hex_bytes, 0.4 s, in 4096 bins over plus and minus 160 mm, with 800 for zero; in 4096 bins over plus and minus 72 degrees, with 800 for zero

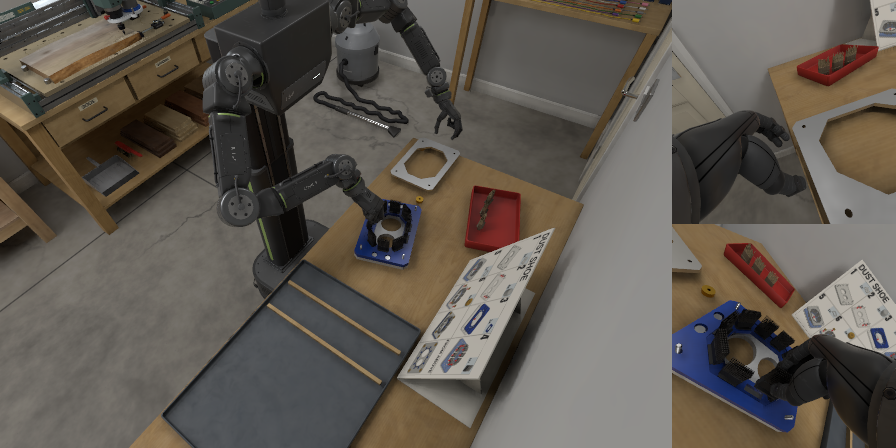R 58 928 775, -4 100 -3, 92 3 -39, 5, tips 12 29 105, 20 46 106, 5 48 105, -8 36 47, -18 35 43. L 353 967 1196, -24 90 -35, -87 -4 50, 50, tips 13 -8 105, 20 -71 105, 5 -71 105, -8 -34 55, -18 -33 50. Base. Camera 1873, -4 78 63, 100 5 0

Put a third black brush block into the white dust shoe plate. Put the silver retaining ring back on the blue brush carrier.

8088018BC800800800FFF800800800800800800800800800800800800800800800800800800800800800619800800800800800800800800800800800800800800800800800800
